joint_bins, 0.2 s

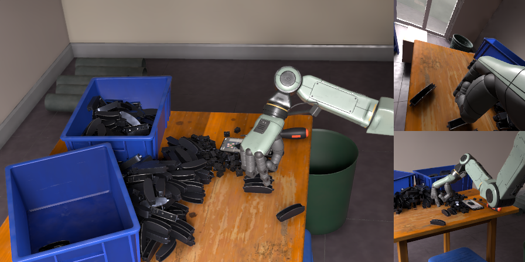R joints 75 33 75 41 -92 -54, 382 -551 80, 12 11 -99, 97 -20 10, 0, tips 28 53 97, 23 57 149, 7 53 90, -13 48 80. Torso joints 466. Camera 1489 104 1058, -66 -52 -54, -57 82 -8

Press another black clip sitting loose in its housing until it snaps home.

140 130 114 140 150 119 0 128 128 128 128 128 128 128 128 128 128 128 128 128
